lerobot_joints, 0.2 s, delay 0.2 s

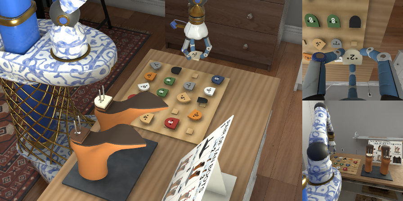R joints -22 34 -6 96 4 49 -44, 549 150 129, 1 0 -100, 52 86 1, 43, tips 0 -31 146, 26 14 146, -26 14 146. Torso joints 445. Base. Camera 882 -1193 1100, -27 70 -66, 94 35 -2
{"j1.pos": -22.4, "j2.pos": 33.5, "j3.pos": -6.2, "j4.pos": 96.1, "j5.pos": 3.9, "j6.pos": 48.9, "j7.pos": -44.3, "grip.pos": 31, "thumb_x.pos": 0.0, "thumb_y.pos": -30.5, "thumb_z.pos": 146.0, "index_x.pos": 25.5, "index_y.pos": 14.2, "index_z.pos": 145.8, "middle_x.pos": -25.6, "middle_y.pos": 14.3, "middle_z.pos": 146.1, "t1.pos": 444.8, "forward.pos": 0.0, "left.pos": 0.0, "turn_left.pos": 0.0}

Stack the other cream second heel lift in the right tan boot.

{"j1.pos": -17.7, "j2.pos": 22.3, "j3.pos": -6.9, "j4.pos": 92.6, "j5.pos": 2.4, "j6.pos": 63.9, "j7.pos": -48.2, "grip.pos": 20, "thumb_x.pos": 0.0, "thumb_y.pos": -16.6, "thumb_z.pos": 141.2, "index_x.pos": 7.9, "index_y.pos": 4.7, "index_z.pos": 138.3, "middle_x.pos": -7.4, "middle_y.pos": 4.0, "middle_z.pos": 138.4, "t1.pos": 444.8, "forward.pos": 0.0, "left.pos": 0.0, "turn_left.pos": 0.0}
